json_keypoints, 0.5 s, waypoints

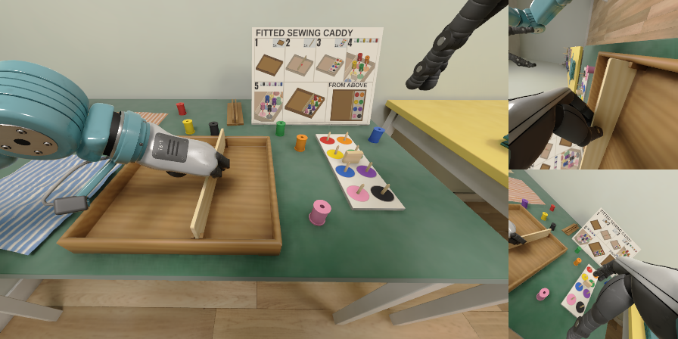R 452 -186 1020, 0 0 -100, 100 0 0, 96, tips 15 -12 123, 21 106 124, 4 106 125. L 547 85 840, 57 -9 -81, 8 100 -5, 0, tips 13 -38 123, 18 -53 125, 4 -53 125. Base. Head 0 42. Camera 302 0 1070, 74 0 -67, 0 -100 0
{"right": {"points": [451.6, -186.5, 1139.8, 393.6, -186.5, 1019.8, 509.6, -186.5, 1019.8], "thumb": [15.0, -12.0, 123.1], "index": [21.2, 105.6, 124.3], "middle": [4.0, 106.3, 125.3]}, "left": {"points": [478.6, 96.3, 937.6, 548.1, 95.2, 839.3, 546.4, 75.2, 840.4], "thumb": [13.2, -37.5, 123.5], "index": [17.8, -52.6, 124.8], "middle": [3.6, -52.5, 125.4]}, "base": [0.0, 0.0, 0.000], "head": [0.000, 0.732]}

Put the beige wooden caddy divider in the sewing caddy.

{"left": {"points": [479.5, 96.2, 928.3, 549.1, 95.2, 830.1, 547.4, 75.0, 831.2], "thumb": [11.3, -60.4, 113.6], "index": [19.3, -37.3, 117.9], "middle": [4.7, -42.5, 119.8]}, "base": [0.1, 0.0, 0.000]}
